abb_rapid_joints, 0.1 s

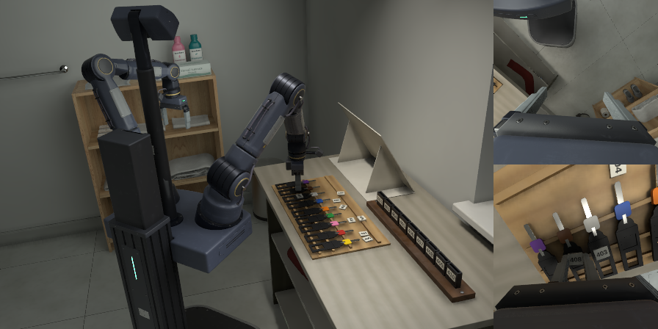R joints 7 38 3 104 -34 42 -95, 460 -240 41, 0 0 -100, -89 -46 0, 27. L joints -2 0 3 107 -21 75 10, 357 266 272, 0 0 -100, 0 100 0, 110. Torso joints 505. Base. Camera -1050 -1055 955, 74 52 -43, 54 -84 -8
T_ROB_R: MoveAbsJ [7.2,38.0,3.3,103.9,-34.1,41.7,-95.5], vmax, fine, tool0;
T_ROB_R: g_MoveTo 26.6;
T_ROB_L: MoveAbsJ [-1.5,-0.4,2.5,107.3,-20.6,75.5,9.7], vmax, fine, tool0;
T_ROB_L: g_MoveTo 110.0;
Set_torso [505.1];
Set_base [0.0,0.0,0.0];

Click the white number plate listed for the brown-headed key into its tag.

T_ROB_R: MoveAbsJ [8.0,37.8,5.2,104.7,-35.8,42.1,-101.5], vmax, fine, tool0;
T_ROB_R: g_MoveTo 0.0;
Set_base [-0.1,-0.1,0.0];
